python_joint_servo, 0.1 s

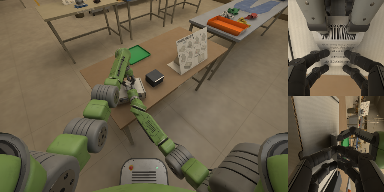R joints -36 -13 43 67 -21 -40 44, 612 103 113, 88 29 -37, 36 11 93, 0, tips 19 -3 145, 18 7 145, -18 6 146, -18 -3 145. L joints -7 48 22 25 38 -115 -27, 682 124 93, 1 -1 -100, -30 95 -1, 28, tips 18 23 146, 18 -21 145, -18 -23 146, -18 23 147. Torso joints 709. Base. Head 0 55. Camera 104 0 745, 57 0 -82, 0 -100 0
right.servo_j([-0.636, -0.231, 0.755, 1.177, -0.365, -0.699, 0.769])
right.gripper.move(0.000)
right.move_thumb(0.019, -0.003, 0.145)
right.move_index(0.018, 0.007, 0.145)
right.move_middle(-0.018, 0.006, 0.146)
right.move_ring(-0.018, -0.003, 0.145)
left.servo_j([-0.120, 0.836, 0.376, 0.439, 0.668, -2.005, -0.480])
left.gripper.move(0.028)
left.move_thumb(0.018, 0.023, 0.146)
left.move_index(0.018, -0.021, 0.145)
left.move_middle(-0.018, -0.023, 0.146)
left.move_ring(-0.018, 0.023, 0.147)
torso.move(0.709)
base.move(0.000, 0.000, 0.000)
head.move(0.000, 0.961)

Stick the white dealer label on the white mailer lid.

right.servo_j([-0.635, -0.225, 0.753, 1.173, -0.367, -0.699, 0.772])
right.move_thumb(0.019, 0.004, 0.142)
right.move_index(0.018, -0.005, 0.139)
right.move_middle(-0.018, -0.007, 0.140)
right.move_ring(-0.018, 0.008, 0.140)
left.servo_j([-0.123, 0.822, 0.368, 0.443, 0.660, -1.994, -0.483])
left.gripper.move(0.032)
left.move_thumb(0.018, 0.023, 0.147)
left.move_index(0.018, -0.026, 0.148)
left.move_middle(-0.018, -0.023, 0.147)
head.move(0.001, 0.961)
